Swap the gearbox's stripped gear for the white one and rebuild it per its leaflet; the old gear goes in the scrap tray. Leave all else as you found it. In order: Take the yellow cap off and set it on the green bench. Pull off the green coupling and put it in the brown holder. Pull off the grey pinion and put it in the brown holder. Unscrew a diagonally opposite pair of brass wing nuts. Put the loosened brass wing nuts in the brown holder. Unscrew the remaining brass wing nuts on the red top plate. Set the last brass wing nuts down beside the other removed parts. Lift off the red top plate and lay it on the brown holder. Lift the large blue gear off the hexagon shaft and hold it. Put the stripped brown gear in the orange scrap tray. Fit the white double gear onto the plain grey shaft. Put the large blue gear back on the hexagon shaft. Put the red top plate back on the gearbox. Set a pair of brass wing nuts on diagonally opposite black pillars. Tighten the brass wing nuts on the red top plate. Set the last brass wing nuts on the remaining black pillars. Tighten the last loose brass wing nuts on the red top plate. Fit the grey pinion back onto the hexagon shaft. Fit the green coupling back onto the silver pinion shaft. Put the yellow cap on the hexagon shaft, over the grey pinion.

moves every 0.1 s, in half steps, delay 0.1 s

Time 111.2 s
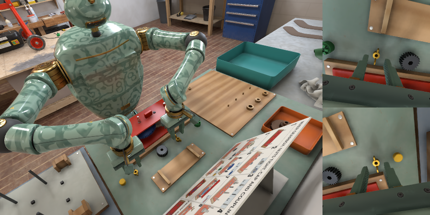C542 R460645324501600500418501443036e388581321 L502646360500600500419500441036e531576425

hold
R501510502 L500508500
R503520500498498501500 L500520500500498500500
R502526499 L500526500
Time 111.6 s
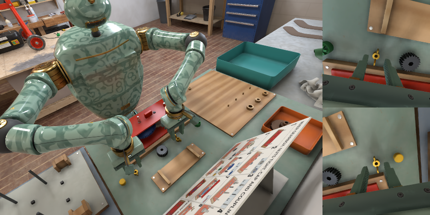C542 R460646324501600500418501443036e388582321 L502647360500600500420500441036e531577425

R502524499 L503524500
R500520500 L501520502
R500516503 L500518500
R500510503 L500510500
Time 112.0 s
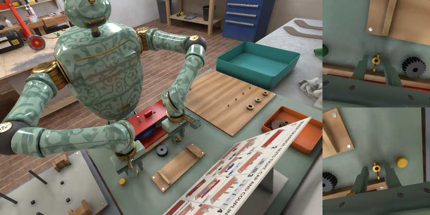C542 R460651324500600499418500443036e389584321 L502652360500600501420500440036e531580424

hold
hold
hold
R500498500502500499464 L498498501498500501464
hold
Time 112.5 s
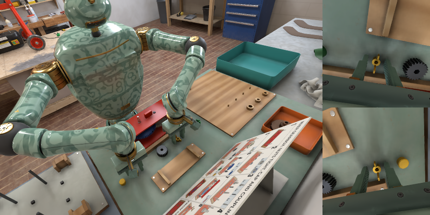C542 R460652324500600499418500443036e389585321 L502653360500600500420500440036e530581424

L498500501500500500500
hold
R498488501 L498490501
R498472501 L500472503
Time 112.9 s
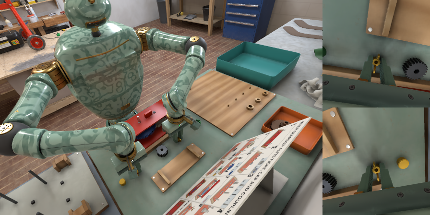C542 R460652324501600500418501443017e389585321 L502653360499600500420500440017e531581424

R498444504497498500500 L500444503
R497416507 L499418506500498500500
R494400512500496500500 L497402512
R492398520501496502500 L494398522
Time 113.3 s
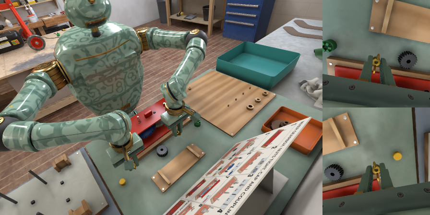C542 R460639325501600499419500442017e388579321 L502640360499600500421499439017e531575425

R487406539501496502500 L493406537500498500500
R480420561501494502500 L488420558
R472446574 L485444578
R472474580501496502500 L481470593503498500500
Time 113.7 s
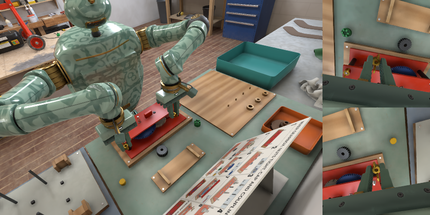C542 R457620334501600499421501439017e385569322 L500622370500600499421499438017e534563432

R476494572 L480490601
R482498553 L479498604503498500500
R489500533 L480502601
L481502593502498499500
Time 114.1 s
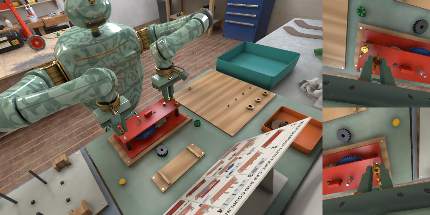C542 R452619347501600499422500438017e384567322 L496619390500600500422500438017e540561446

R498500504500498500500 L484500573
L489500553
L492500533501500502500
hold
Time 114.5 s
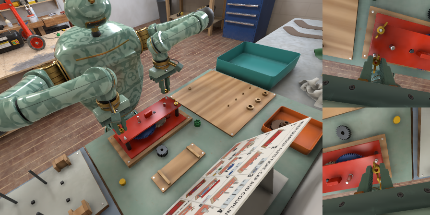C542 R452619348501600500422500437017e385568322 L493620404500600500422500437017e544561455

hold
hold
R500516500 L498516501
R501530502 L500532503
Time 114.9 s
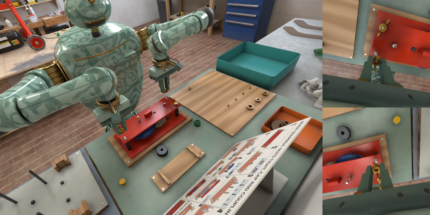C542 R452619348501600500422500437017e385568322 L493620405500600500422500437017e544561456

R500534500 L501536502
R500530500 L500530500
R498526501 L498524501
R498520501 L498520501
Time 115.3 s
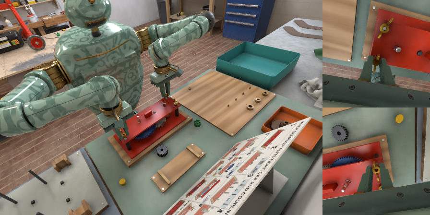C542 R452626348501600500422500437017e385571321 L493627405500600500422500437017e545565455

R498512501 L498512501
hold
hold
R500504503500500500533 L498504501500500500533
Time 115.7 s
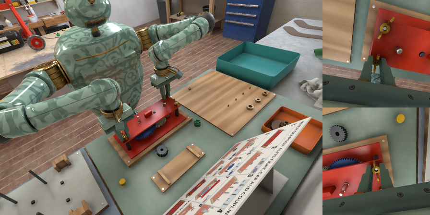C542 R452628348501600499422500437017e385573321 L493629405500600500422500437017e545567455

hold
hold
L500498500
R499492486 L499494516
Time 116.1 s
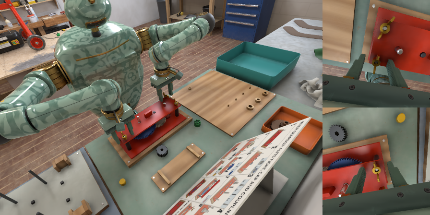C542 R452629348501600499422500437050e385573321 L493629405500600500422500437050e545567455

R501484460 L499486543e505488534
R491484447 L506484555
R473490456 L524490550
R459496478 L540496525
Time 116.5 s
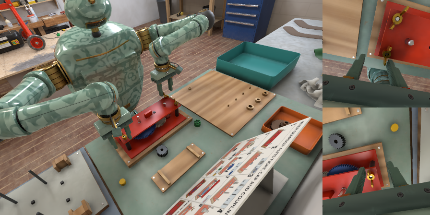C542 R451626340501600499422500437050e382572321 L494627413500600499422499437050e546565461

R451498504 L549498499
R454500528 L544500473
R467500546 L532500455
R489500550501500502500e510496500 L509500451
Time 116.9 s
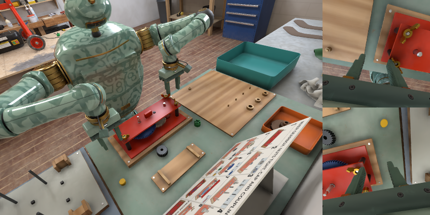C542 R442626342502600499422500437050e373572321 L503627412499600500422499437050e548566469

R516500543e532492499 L482500459
R536500523 L462500478
R547500500 L452498502
R544500476 L456498527
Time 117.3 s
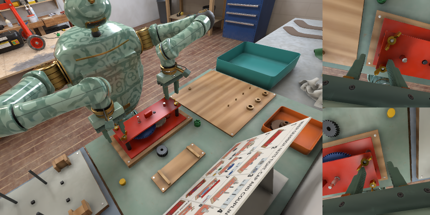C542 R446626349501600499422500437050e378571321 L499627405500600500422500437049e546565460

R530498456 L467500546
R506498451 L489500553501500502500
R482498459 L514500544
R465500479 L536500523
